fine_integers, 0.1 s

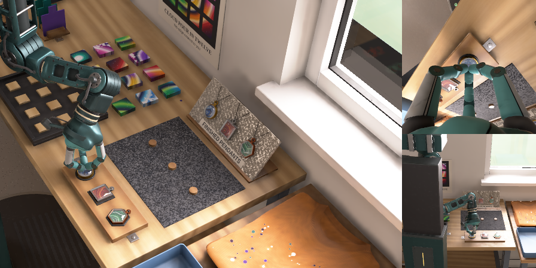R 146 -243 44, 0 1 -100, 93 38 0, 2, tips 0 -11 149, 7 4 148, -7 4 148. Base. Camera -185 -1383 1300, 36 62 -69, 90 -44 7
14558,-24331,4394,-17537,-26036,-98,158,0,-1083,14871,707,408,14847,-717,414,14834,0,0,0

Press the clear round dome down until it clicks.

14464,-24170,5606,-17579,-26098,-5,6764,0,-4325,15255,3713,2154,15276,-3717,2156,15265,0,0,-2
